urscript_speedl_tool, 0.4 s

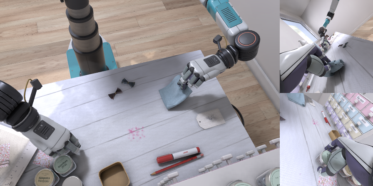R -190 627 174, 0 100 0, 89 0 -46, 63, tips 15 8 122, 24 87 123, 6 87 123, -9 31 79, -18 32 70. L 172 595 363, -43 86 -27, 81 50 31, 0, tips 16 -40 121, 23 -54 121, 5 -52 122, -8 -29 64, -17 -31 57. Camera 1405, 4 88 48, 100 -5 0

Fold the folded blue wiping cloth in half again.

speedl(in_tool([0.000, 0.000, 0.000, 0.00, 0.00, 0.00]), a=5) # right
rq_move(81) # right
set_thumb([0.000, 0.000, 0.000]) # right
set_index([0.000, 0.000, 0.000]) # right
set_middle([0.000, 0.000, 0.000]) # right
set_ring([0.000, 0.000, 0.000]) # right
set_little([0.000, 0.000, 0.000]) # right
speedl(in_tool([0.000, -0.038, -0.021, -0.38, 0.07, 0.03]), a=5) # left
rq_move(255) # left
set_thumb([0.000, 0.000, 0.000]) # left
set_index([0.000, 0.000, 0.000]) # left
set_middle([0.000, 0.000, 0.000]) # left
set_ring([0.000, 0.000, 0.000]) # left
set_little([0.000, 0.000, 0.000]) # left
